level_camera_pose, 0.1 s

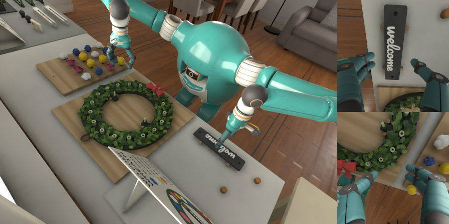R -133 513 732, 1 100 -1, -95 1 32, 60, tips 0 -41 145, 12 36 146, -12 35 146. L 320 569 407, 1 100 0, -68 1 -73, 80, tips 0 49 146, 12 -48 147, -12 -48 147. Base. Camera 1413, 12 74 67, 99 -16 0
R467628433501600499405501532060t500500500i500500500m500500500 L580642352501600500432501427080t500500500i500500500m500500500 B500500500

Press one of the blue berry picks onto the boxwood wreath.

R454629438500600499401500517059t500503500i500502500m500503500
